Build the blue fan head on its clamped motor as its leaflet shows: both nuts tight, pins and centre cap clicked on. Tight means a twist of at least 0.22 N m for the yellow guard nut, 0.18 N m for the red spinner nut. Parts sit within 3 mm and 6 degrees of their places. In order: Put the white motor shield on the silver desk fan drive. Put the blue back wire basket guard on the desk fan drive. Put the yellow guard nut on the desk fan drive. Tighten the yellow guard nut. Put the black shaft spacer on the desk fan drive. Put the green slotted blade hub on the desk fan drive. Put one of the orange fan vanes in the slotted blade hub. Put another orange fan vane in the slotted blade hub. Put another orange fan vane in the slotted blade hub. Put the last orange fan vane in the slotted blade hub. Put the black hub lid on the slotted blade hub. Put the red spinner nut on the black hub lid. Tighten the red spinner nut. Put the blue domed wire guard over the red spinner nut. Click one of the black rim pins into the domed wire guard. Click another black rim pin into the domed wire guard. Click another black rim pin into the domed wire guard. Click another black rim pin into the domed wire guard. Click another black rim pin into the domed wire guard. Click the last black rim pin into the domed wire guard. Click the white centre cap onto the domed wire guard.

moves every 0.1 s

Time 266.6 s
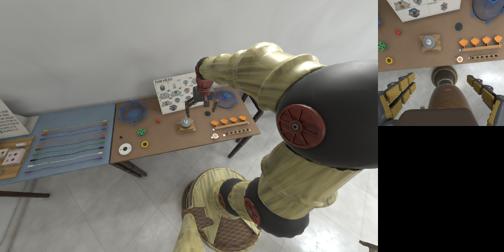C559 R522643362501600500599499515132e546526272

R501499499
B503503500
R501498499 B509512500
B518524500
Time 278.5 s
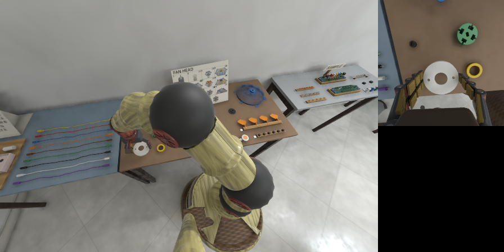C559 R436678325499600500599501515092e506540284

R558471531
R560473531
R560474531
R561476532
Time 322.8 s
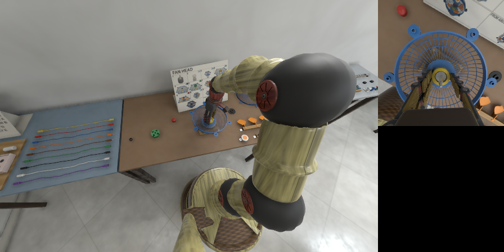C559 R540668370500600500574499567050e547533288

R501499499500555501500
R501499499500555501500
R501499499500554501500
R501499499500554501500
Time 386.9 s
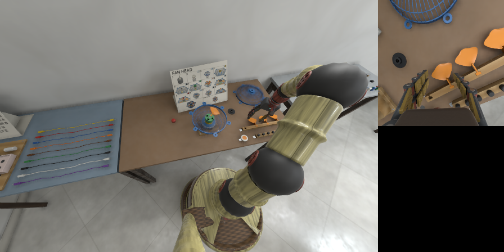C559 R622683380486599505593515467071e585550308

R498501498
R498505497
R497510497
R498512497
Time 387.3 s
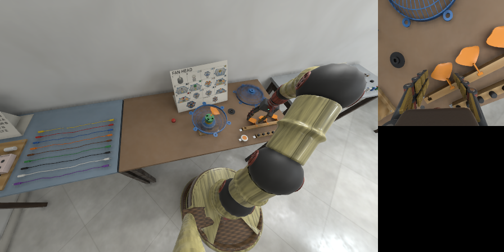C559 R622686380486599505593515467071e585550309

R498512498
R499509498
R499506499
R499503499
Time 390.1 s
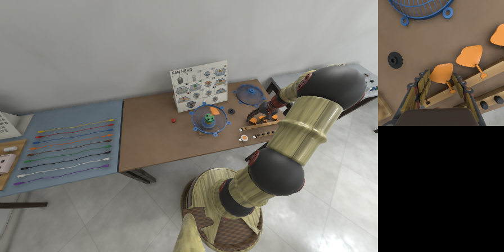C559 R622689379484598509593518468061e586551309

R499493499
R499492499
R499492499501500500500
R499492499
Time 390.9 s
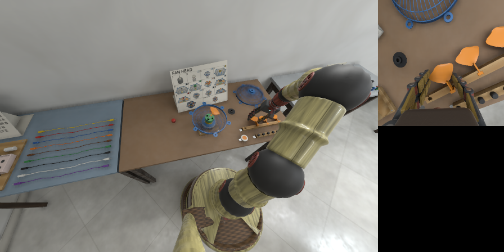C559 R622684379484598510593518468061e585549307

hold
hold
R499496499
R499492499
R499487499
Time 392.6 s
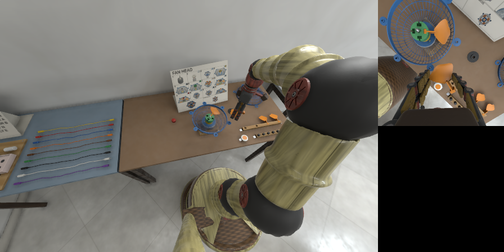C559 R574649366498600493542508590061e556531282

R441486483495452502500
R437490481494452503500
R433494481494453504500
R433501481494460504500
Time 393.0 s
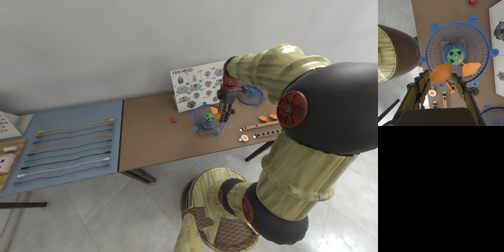C559 R549646360503599485479515597061e550529277

R438508482495469504500
R453516486496482503500
R470520490
R486520495
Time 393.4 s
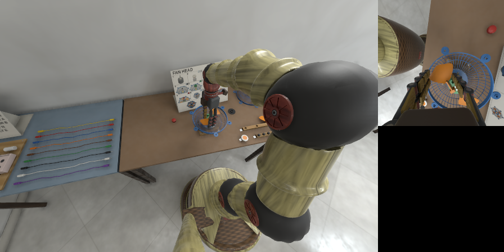C559 R533652355505598481459519589061e546530279

R495517497500500502500
R499511499
R500507498
hold
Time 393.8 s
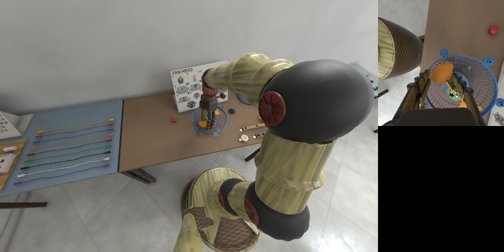C559 R532657355503598481458518589061e545531281

R501500499
hold
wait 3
R502499499
R503499499
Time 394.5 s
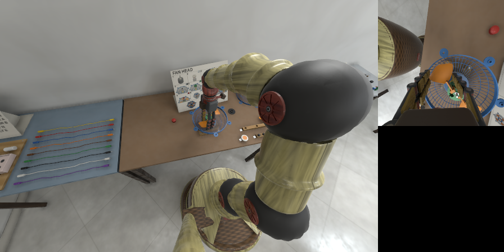C559 R532657355503598481458518589061e546531282

hold
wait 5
R500499500
R500499502
R499500502499500500500
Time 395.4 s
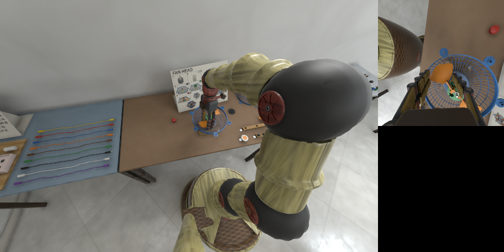C559 R532657355503598481458518589061e545532282

R500501501
R501503500
R502503499
R501502498
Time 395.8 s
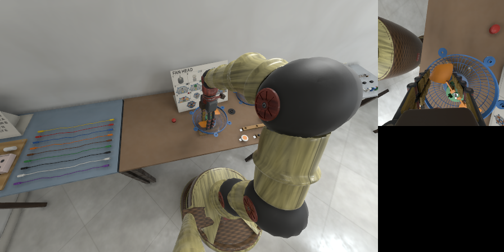C559 R532659356504598480458519589061e545532284

R501502499
R501503499
R501503499
R501502499
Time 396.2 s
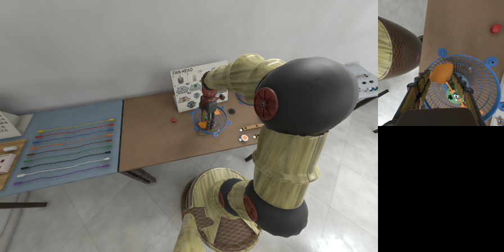C559 R532661356504598480458519589061e545532285

hold
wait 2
R501499499
R501501499500499501500
R502502499499498501500
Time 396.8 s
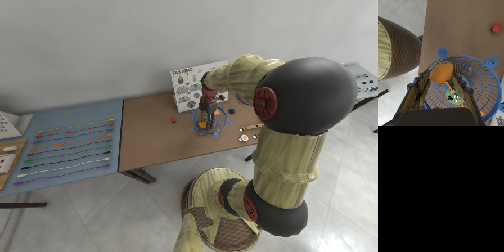C559 R532661356503598480458519589061e545533285

R502503499
R502503499499499501500
R501503499499499501500
R502502499
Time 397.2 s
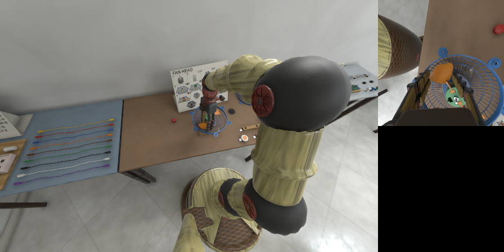C559 R532663355502598479456520587061e545533287

R501500499500499500500
hold
R501499499
hold
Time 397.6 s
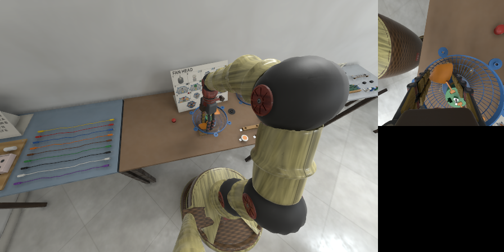C559 R532663355503598479455520587061e545533287

R501499499500500501510
hold
hold
hold
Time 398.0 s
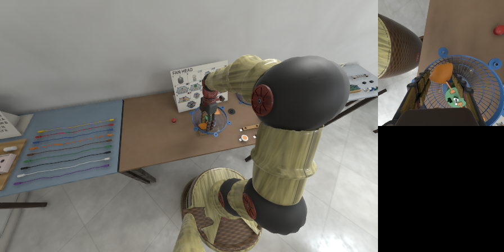C559 R532663355502598479455520587061e545533287

hold
hold
hold
hold
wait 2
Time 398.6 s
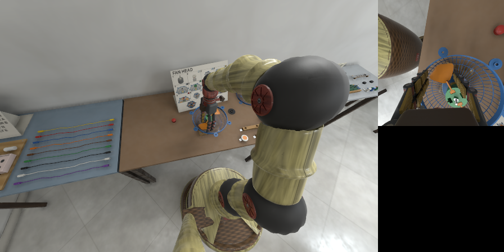C559 R532663355502598479455520587072e545533287

R501492499
R502485499
R504475499500501500500
R509470496500503499500
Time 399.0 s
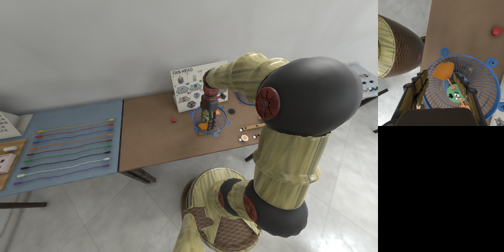C559 R533657355502598479456520587072e546532284

R523472494501509498500
R540481490502518498500
R557491491503528497500
R567498495504535496500
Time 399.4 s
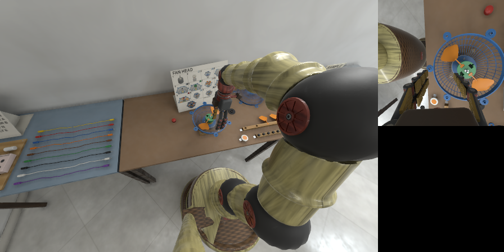C559 R550651352499598482483517597072e549529275

R571503501504541495500
R570507505504544495500
R568509509503546496500
R566511511503546496500
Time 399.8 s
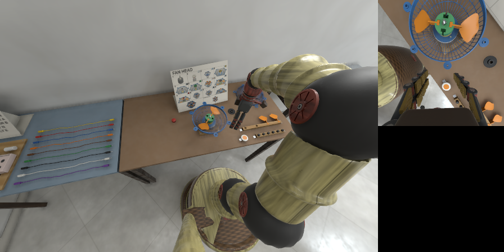C559 R576654355494599489542513590072e555530276

R564512515502547497500
R561513517502547498500
R561514520502547499500
R561515522501546499500
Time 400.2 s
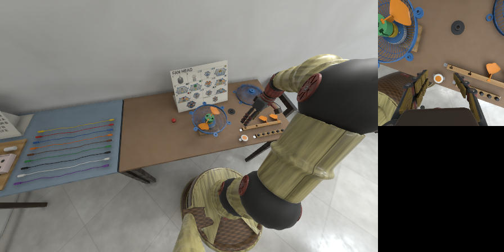C559 R601659362490599496588511546072e564533286

R562517525500546500500
R562519528500545501500
R561521531500542502500
R559522532501537502500
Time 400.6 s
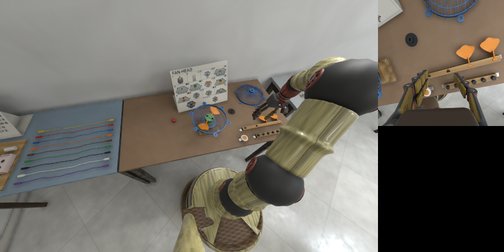C559 R625667373486599501598514489072e579542299

R553523531501528501500
R546523528501518500500
R534522522500509499500
R523519515
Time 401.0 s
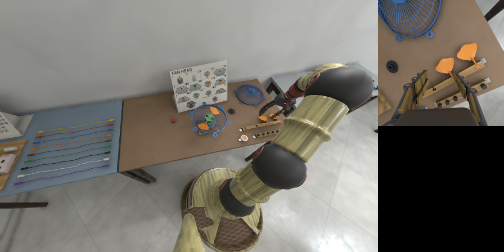C559 R641677383485599504593515467072e593553310

R511516508501501499500
R504513504
R500510501
R500506500
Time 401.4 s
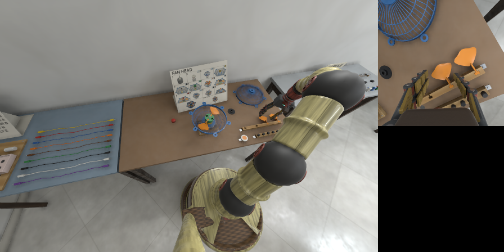C559 R644682385486599505593515466072e596557313

hold
hold
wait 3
R498498499
R497498499
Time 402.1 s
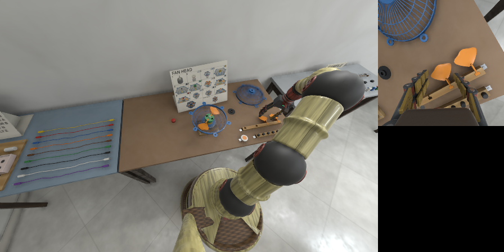C559 R644683385486599505593515466072e596558313

hold
hold
hold
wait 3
R498501497
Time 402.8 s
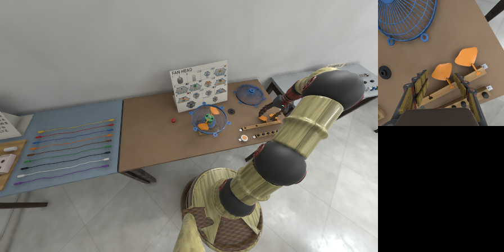C559 R643683385486599505593515466072e596557313

R496504495
R497509495
R498512498
R499513499
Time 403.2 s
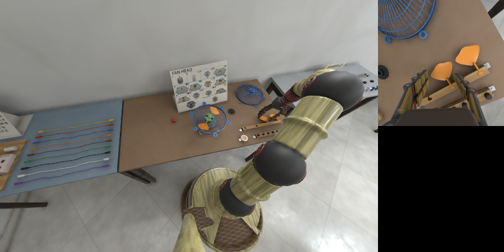C559 R643686384486599505593515466072e597558314

R499510499
R499505499
R499503498
hold
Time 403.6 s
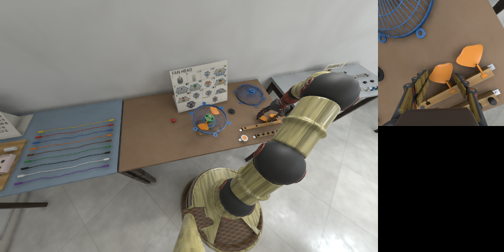C559 R643690384486599505593515466072e597560315

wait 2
R499500499
R499500499500500500460
R499500499500500500460
R499500499500500500460
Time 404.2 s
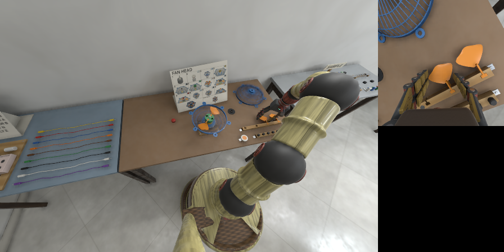C559 R643690384486599505593515466072e597560315

hold
hold
R499500499501500501460
R499500499501499501460
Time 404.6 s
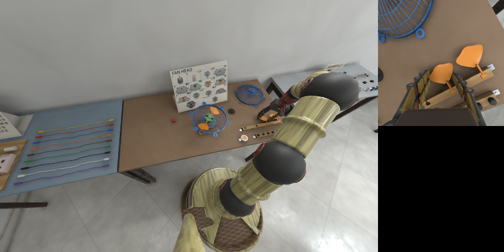C559 R643690384486599505593514466062e597560315

R499501499500500501490
R499501499500500500490
R499501499500500500490
R499500498
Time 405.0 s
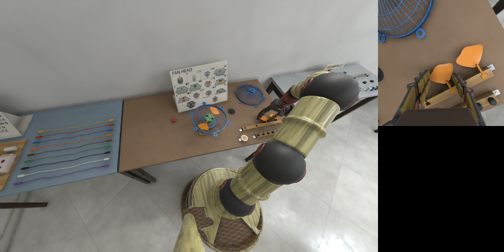C559 R643690384487599505593514466061e597560315

R499498498503500501500
R500496498506500502500
R500496498
hold
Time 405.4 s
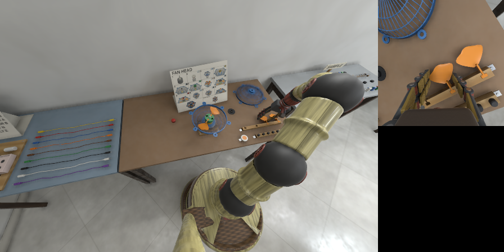C559 R643689384485598510593518467061e598559313

hold
hold
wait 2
R499497499
R499496499
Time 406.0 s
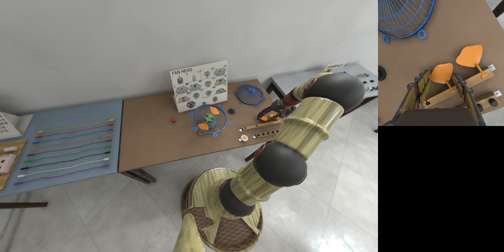C559 R643689384485598510593518467061e598559313

R499494499
R499493498
R499492498
R499492499
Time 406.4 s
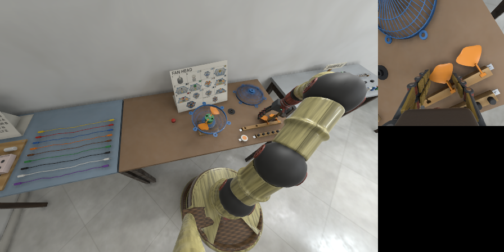C559 R642687383485598510593518467061e597558312

R499492499
R499491499
R499491499
R499493499
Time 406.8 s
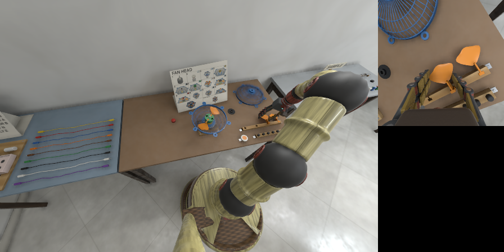C559 R642685383485598510593518467061e596557311

hold
R500498499
hold
hold
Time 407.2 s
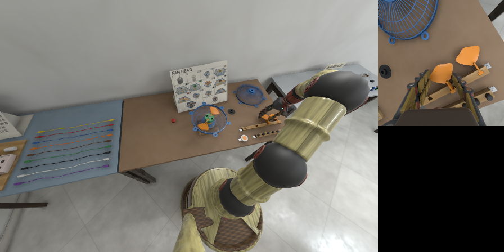C559 R643684384485598510593518467061e596557311

R499495499
R499492499
R499487499
R496483499
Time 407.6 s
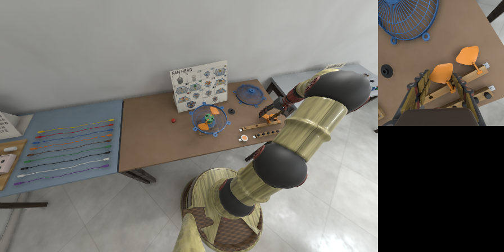C559 R642683384485598510593518467061e595556310

R486475498500498500500
R473469497500495500500
R456466496500492500500
R443467496500490500500
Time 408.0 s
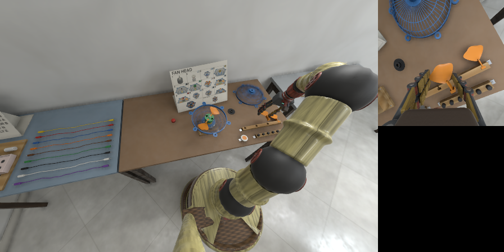C559 R633671383485598509595517473061e587548306

R435470496499487500500
R433473496499486500500
R432477495499485500500
R431479495500484501500
